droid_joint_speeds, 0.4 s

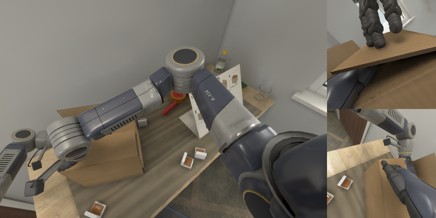R joints -8 92 -98 92 73 -70 60, 336 151 282, -19 -20 -96, 68 68 -27, 28, tips 56 104 74, 26 140 101, 4 154 100, -21 146 96, -40 123 85. L joints 51 53 -81 57 120 -78 -99, 492 162 176, 0 -46 -89, 0 89 -46, 30, tips 56 -104 74, 26 -144 97, 4 -154 102, -18 -145 97, -40 -123 85. Torso joints 723. Base. Head -20 50. Camera 105 -25 780, 60 -22 -77, -34 -94 0

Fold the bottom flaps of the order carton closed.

[0.07, 0.00, 0.00, 0.07, -0.01, 0.00, 0.00, 0.72, 0.000, 0.000, 0.000, 0.000, 0.000, 0.000, 0.000, 0.000, 0.000, 0.010, -0.005, 0.008, 0.000, 0.000, 0.000, 0.00, 0.00, 0.00, 0.00, 0.00, 0.00, 0.00, 0.70, -0.003, -0.001, 0.000, 0.000, 0.000, 0.000, 0.000, -0.002, -0.003, 0.000, 0.000, 0.000, 0.000, 0.000, 0.000, 0.000, 0.000, 0.000, 0.000, 0.00, 0.00]
